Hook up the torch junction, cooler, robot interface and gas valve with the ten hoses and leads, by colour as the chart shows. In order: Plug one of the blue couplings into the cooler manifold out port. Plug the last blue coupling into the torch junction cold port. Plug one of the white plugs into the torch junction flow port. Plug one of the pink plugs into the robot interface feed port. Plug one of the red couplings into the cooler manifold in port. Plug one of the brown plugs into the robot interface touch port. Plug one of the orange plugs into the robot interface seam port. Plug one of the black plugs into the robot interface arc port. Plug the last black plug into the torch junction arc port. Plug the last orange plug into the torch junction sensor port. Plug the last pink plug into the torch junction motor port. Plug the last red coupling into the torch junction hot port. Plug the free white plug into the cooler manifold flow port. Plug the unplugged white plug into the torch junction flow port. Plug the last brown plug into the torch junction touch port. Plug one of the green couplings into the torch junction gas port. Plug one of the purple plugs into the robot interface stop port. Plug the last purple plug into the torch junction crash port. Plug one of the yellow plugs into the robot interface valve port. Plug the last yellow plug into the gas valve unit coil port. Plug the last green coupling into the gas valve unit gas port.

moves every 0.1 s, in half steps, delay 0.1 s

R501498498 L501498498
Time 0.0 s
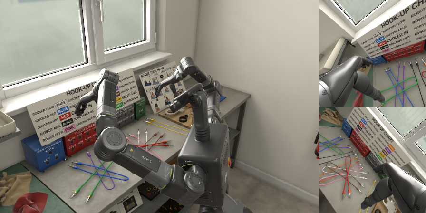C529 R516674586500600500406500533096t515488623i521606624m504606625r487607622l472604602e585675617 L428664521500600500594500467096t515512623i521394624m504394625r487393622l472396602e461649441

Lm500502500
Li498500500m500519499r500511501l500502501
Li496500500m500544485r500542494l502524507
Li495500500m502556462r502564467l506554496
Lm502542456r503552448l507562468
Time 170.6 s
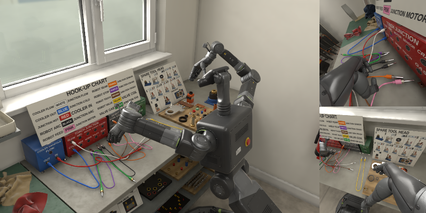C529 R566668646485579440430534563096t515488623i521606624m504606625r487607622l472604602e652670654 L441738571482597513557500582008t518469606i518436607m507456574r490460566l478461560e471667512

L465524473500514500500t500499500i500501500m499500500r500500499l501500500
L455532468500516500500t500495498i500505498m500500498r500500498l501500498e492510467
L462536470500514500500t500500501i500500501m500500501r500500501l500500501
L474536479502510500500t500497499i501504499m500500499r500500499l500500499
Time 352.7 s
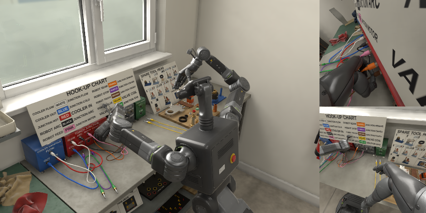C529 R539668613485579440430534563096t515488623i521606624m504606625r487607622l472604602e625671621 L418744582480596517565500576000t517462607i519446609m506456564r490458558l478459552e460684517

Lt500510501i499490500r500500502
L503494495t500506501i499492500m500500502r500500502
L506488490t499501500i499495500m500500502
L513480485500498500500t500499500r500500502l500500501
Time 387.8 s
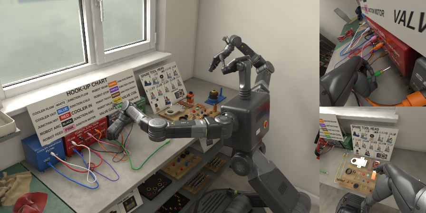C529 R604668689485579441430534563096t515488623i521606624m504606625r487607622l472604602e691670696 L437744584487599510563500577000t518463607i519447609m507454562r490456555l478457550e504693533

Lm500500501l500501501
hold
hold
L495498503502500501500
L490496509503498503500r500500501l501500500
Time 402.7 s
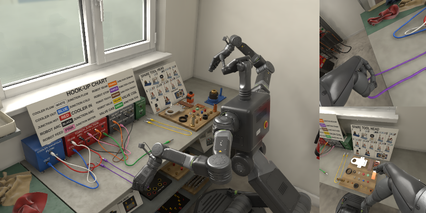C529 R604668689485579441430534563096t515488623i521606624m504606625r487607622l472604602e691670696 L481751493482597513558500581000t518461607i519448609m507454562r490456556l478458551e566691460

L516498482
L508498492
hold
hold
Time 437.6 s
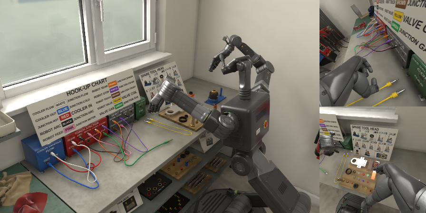C529 R605668689485579441430534563096t515488623i521606624m504606625r487607622l472604602e691670696 L496724636480597511551500586008t518470607i518436608m506457574r490460566l479461559e519659575

L516508508
hold
hold
hold
L498512500504498499500t500500499i500501499
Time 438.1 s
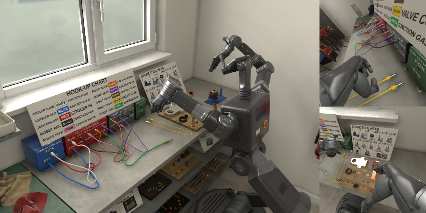C529 R604668689485579441430534563096t515488623i521606624m504606625r487607622l472604602e691670696 L499726638481597511551500586008t518470607i518436608m506457574r490460566l479461559e521661579

L492528502505498497500t500496498i501506498m500500499r500500499l500500499
L484552504509498494500t500500499i500502499m500500501r500501500l501500500
L479566505513498493500t500495498i501506498m500500498r500500498l500500499
L479576505515498492500t500501501i500498501m500500501r500500501l500500501
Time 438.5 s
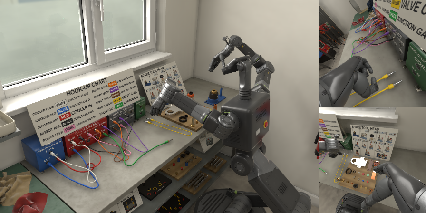C529 R605668689485579440430534563096t515488623i521606624m504606625r487607622l472604602e691670696 L498733639483597515550495587005t518468605i518439607m506457574r490460565l479461559e519664579

L481574507513498495500
L487562505509498496500
L492548502
L495530495
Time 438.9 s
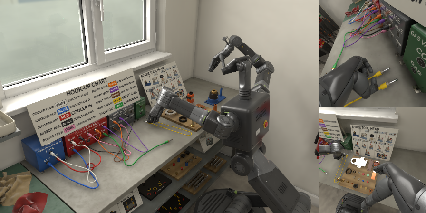C529 R604668689485579441430534563096t515488623i521606624m504606625r487607622l472604602e691670696 L494746641487597522548487587006t518468606i518438607m506457574r490460566l478461560e516672579

L493518489497500503500
L492510483491500506500
L491510481485500508500
L494508485485500508500
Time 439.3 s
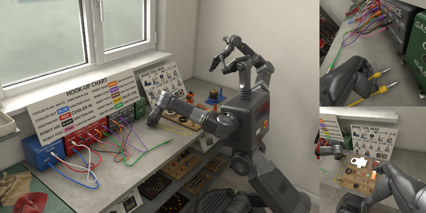C529 R605668689485579441430534563096t515488623i521606624m504606625r487607622l472604602e691670696 L493751639484597518548491587006t518468606i518437608m506457574r490460566l478461560e516675579

L498506492487500507500
hold
L501498498497500503500
hold
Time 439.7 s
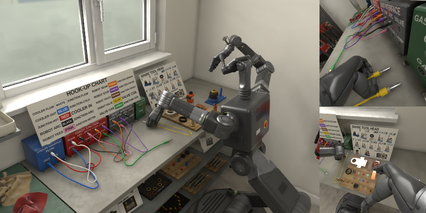C529 R605668689485579440430534563096t515488623i521606624m504606625r487607622l472604602e691670696 L492752638481597511548499588006t518468606i518437608m506457574r490460566l478461560e518676582

L500498498
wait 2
L502494500t500495500i500505500
L502492501
L502492501
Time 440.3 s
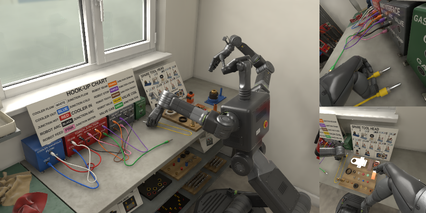C529 R604668689485579441430534563096t515488623i521606624m504606625r487607622l472604602e691670696 L492752638480597511548500588005t518468606i518438608m506457574r490460566l478461560e518676583

Li501505500
Li501505500
Lt500503500i500501500
Lt501492494i502509494m500500498r500500498l501500498
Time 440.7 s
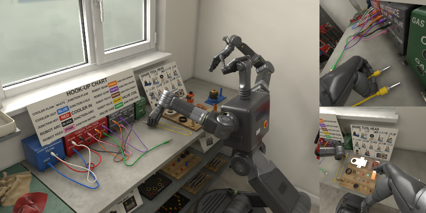C529 R605668689485579440430534563096t515488623i521606624m504606625r487607622l472604602e691670696 L492751638480597511548500588000t518464607i519444608m506457574r490460566l478461560e518676583

L499496496t502482488i503516488m500500497r500500497
L501488496t502483490i503515490m500500497l501500497
L501474496t501489494i501511493m500500497r500500497l501500497
L505452497t501489494m500500497r500500497
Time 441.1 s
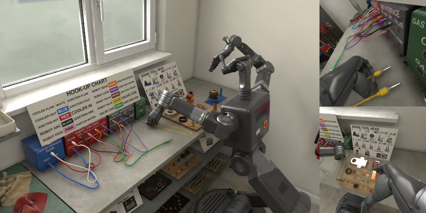C529 R604668689485579440430534563096t515488623i521606624m504606625r487607622l472604602e691670696 L492750638480597511548500588000t518463605i520446607m506457572r490460564l479461558e518676583

L511436493t501488494m500500497r500500497l500500498
L512434491m500500497r500500497l500500498
L510444491
L505466495i501512493m500500497r500499497l500499498
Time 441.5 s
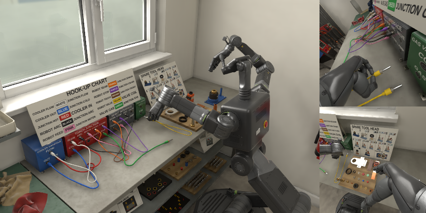C529 R605668689485579440430534563096t515488623i521606624m504606625r487607622l472604602e691670696 L494740637480597511548500588000t518463606i520445607m506457568r490460560l479461555e518670580

hold
Li501512493m500500497l500499498
Lm500499498r499499498l500499498
hold
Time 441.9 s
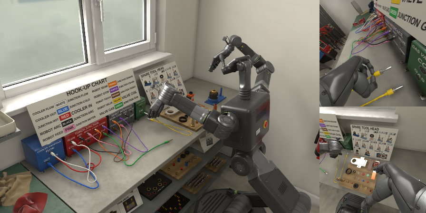C529 R604668689485579440430534563096t515488623i521606624m504606625r487607622l472604602e691670696 L495736637480597511548500588000t518462606i521446608m506457565r490459558l479460553e518667580

hold
L496494491500502498500m500499499r500498499l500499499
L488486482499506496500
L472474470497510495500
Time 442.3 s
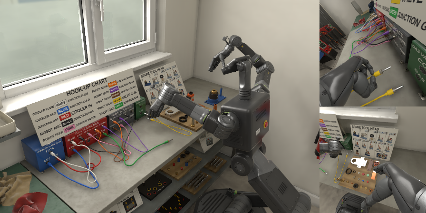C529 R605668689485579440430534563096t515488623i521606624m504606625r487607622l472604602e691670696 L494736637481598511549500587000t517462606i520446608m506456563r490458556l478459551e518667579

L459464458496514493500
L447466457496516491500
L441476467496514491500e490486467
L442490483497508495500e496500493
